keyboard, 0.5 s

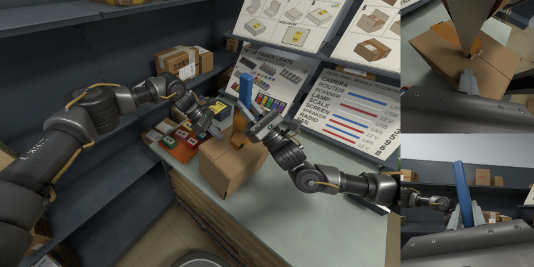R 133 290 406, -62 -49 61, 77 -23 60, 22. L 78 487 442, 69 67 -28, -37 0 -93, 0. Base. Head 0 47. Camera 696, 0 73 68, 100 0 0

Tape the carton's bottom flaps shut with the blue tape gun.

R> a40 f3 s31 i3 l4 x22
